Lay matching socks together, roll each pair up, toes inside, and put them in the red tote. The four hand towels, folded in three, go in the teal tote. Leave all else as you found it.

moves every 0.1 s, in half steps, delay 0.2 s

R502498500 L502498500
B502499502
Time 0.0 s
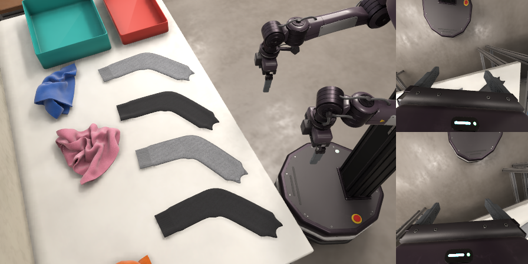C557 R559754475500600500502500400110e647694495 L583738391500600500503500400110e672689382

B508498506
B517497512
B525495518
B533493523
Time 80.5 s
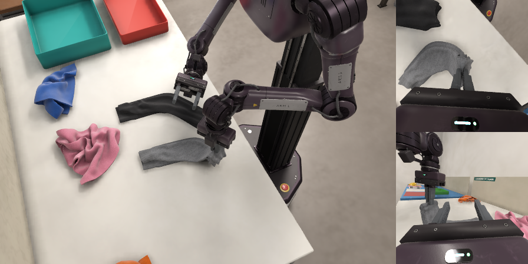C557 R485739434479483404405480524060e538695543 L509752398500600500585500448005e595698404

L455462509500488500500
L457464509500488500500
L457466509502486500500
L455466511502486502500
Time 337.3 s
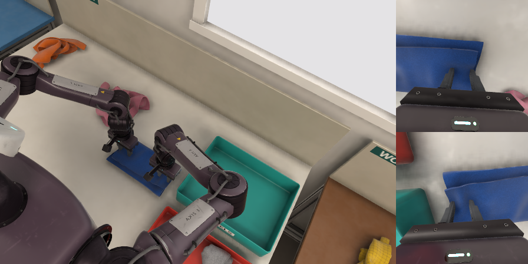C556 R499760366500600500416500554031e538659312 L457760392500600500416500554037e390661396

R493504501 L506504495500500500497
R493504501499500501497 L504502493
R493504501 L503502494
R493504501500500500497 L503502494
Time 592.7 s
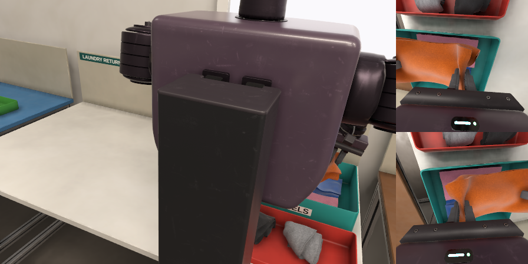C526 R608625453488598516410482539012e647548375 L567626471519598502411516543012e481548477

R502528503 L502526503
R505544504 L506542505
R507552507499502496500 L509552509
R505558504 L505558507501500502500
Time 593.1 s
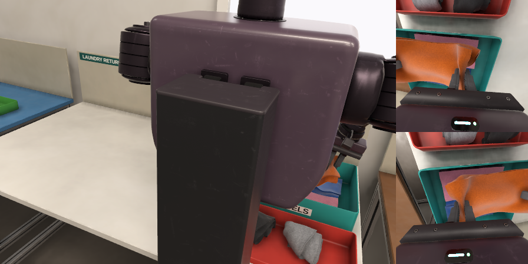C526 R609630453488598516410483539012e647549376 L568630472519598502411516543012e482549476

R503558500498500497500 L501556504
R502558499498500497500 L498556501501500502500
R500554500498500497500 L498556501501500504500
R499548498498500497500 L496548498e523516491
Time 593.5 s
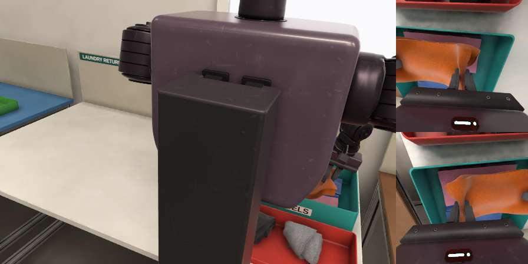C526 R610643454490598515410485540011e645554378 L569643473518598502411516543012e485555474

R500540493496500498500 L494542495500500503500
R498534490496500498500e492508516 L492534496500498503500
R498530490 L490530492499498506500
R498524494498502497500 L491526494498500504500
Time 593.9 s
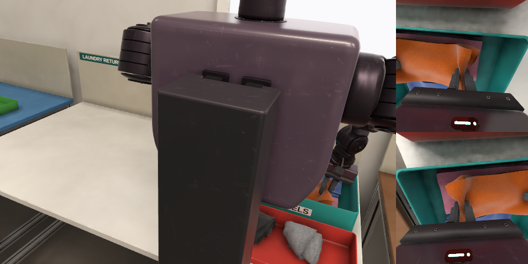C526 R610654454491599512409486540011e642559380 L569654473516599501411514543012e488559473

R500522493496502498500 L493522497
R499514496497500500500 L493516500
R499508496 L492510499500500503500
hold
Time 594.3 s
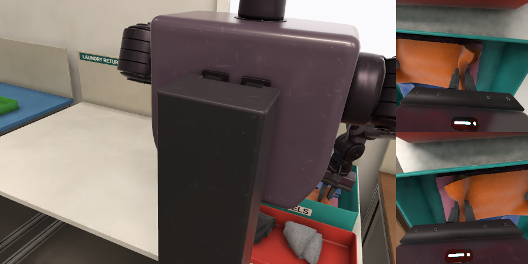C526 R610659453491599511410487541011e641560382 L569659472515599500410513542012e489562471

R502500496
hold
R500498497
L494498502
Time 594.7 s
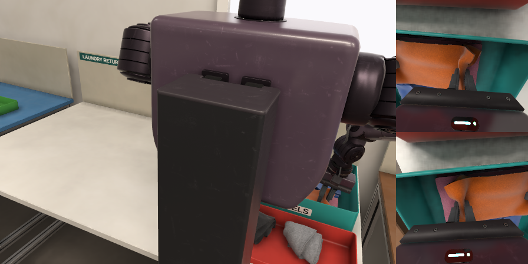C526 R610660453491599511410487541011e641561382 L568660472514599499410513542012e490563471

R504498499 L495498506
R510498503498502497500 L495498511
R511496505 L495500513
R511496505 L495500513502498503500
R508498501498500497500 L492498510
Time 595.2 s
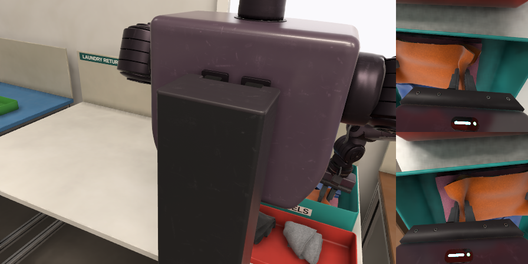C526 R611661453491599510410487541012e641561382 L569660473514599499410513543012e490563471

R508498497
hold
hold
hold
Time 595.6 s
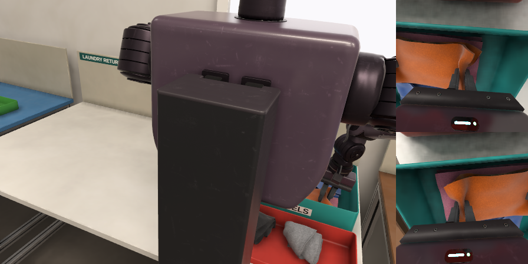C526 R612661454490599510410487541012e640561383 L569660474514599499410513542012e491563471

hold
R507498495498502497540 L487500506501500504540
R508498494498502497540 L486500508501500504540
R513496494498502494540 L483498507503498505540
R516496491498502494540 L480498509505498507540
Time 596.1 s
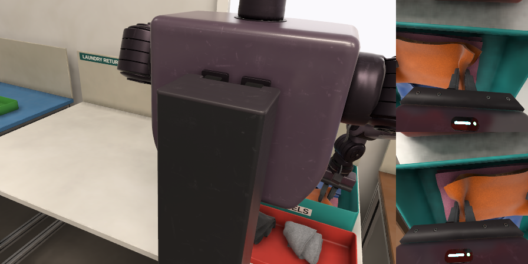C526 R612660454490599510410487541012e640561383 L569660474514599499410513542012e491563471

R508494494499500496540 L486496505502500503533
R507494495499500496528 L490496502501500502500
R507496495 L488496504502500503500
R507496495498500497500 L488496504
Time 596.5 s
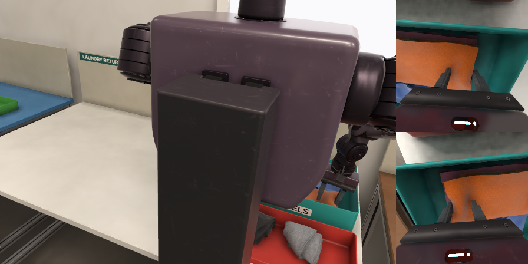C526 R614660453493599509410490542050e641560383 L567660476511599501410510542060e490562471

R507496495498500497500 L490496502501500504500
R507494495499500496500 L490496502501500504500
R507494493499500496500 L490494502502500503500
R505494494498500497500 L488494504502500503500
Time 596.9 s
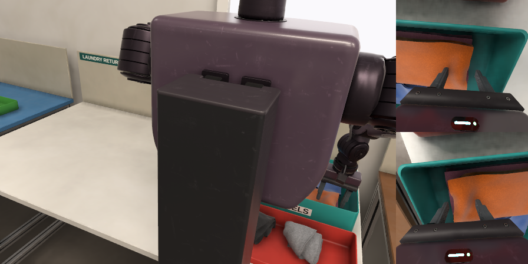C526 R616660453495600508410493542064e641560383 L564660477509600502410507542065e490562471

R504496495498500497500 L490496502502500503500
R502496496 L491496501
R500498497499500498500
hold
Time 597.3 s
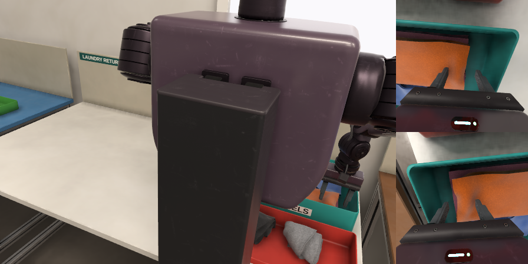C526 R618659452498600507409495542064e641559383 L563659478506600503409504542065e490561471

hold
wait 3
R497496500
hold
R494498499
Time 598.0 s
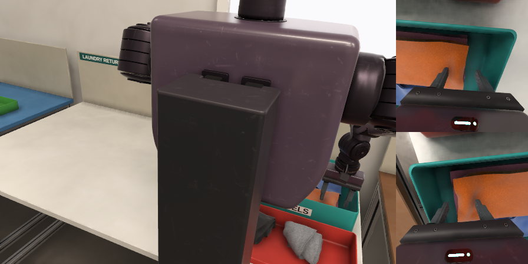C526 R619659451499600506409496542064e641559383 L562659478506600503409504542065e490561472

hold
hold
R499492498 L499494498
R499486498 L499488498
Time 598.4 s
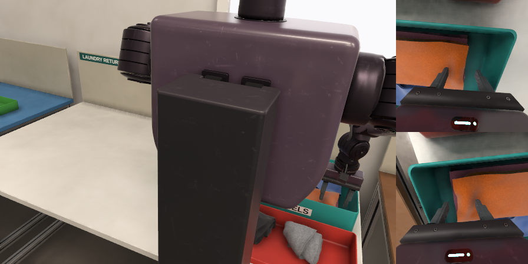C526 R618659451499600506409496542064e641559383 L562659478506600503409504542065e490561472

R497478500501500502500 L499476496
R497468500 L499468496e499482506
R497460500503500500500 L498460497500498497500e496480508
R496456498 L496456498e491478509
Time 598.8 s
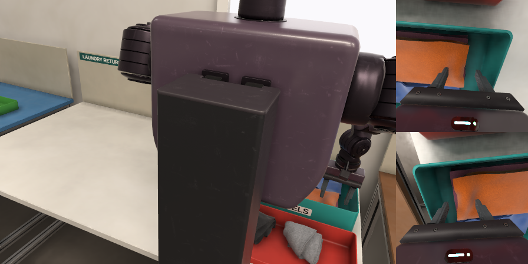C526 R618655451498600506409495542064e642558382 L563655477506600503409504542065e490560472

R495450496503500498500 L493450497502500499500
R494440499505500497500 L495440496503500498500
R495432496 L490434497503500498500
R493430493503500498500e509470496 L489430498503500498500e488458511
